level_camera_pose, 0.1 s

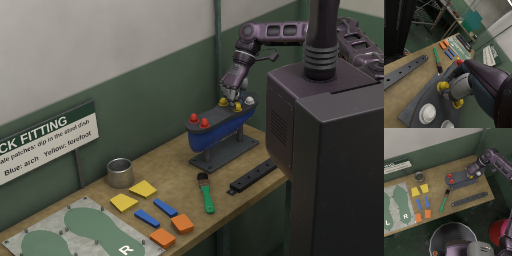R 89 795 1480, -1 100 0, -62 -1 -78, 9, tips 13 24 104, 13 53 105, 6 38 53, -9 35 47, -18 35 43. Base. Camera 959, -2 50 86, 100 5 0
R522699620499600500438499422009t500500500i500500500m500500500r500500500l500500500 B500500500

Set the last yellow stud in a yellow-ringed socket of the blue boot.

R522699620500600500431500428000t502516495i503484494
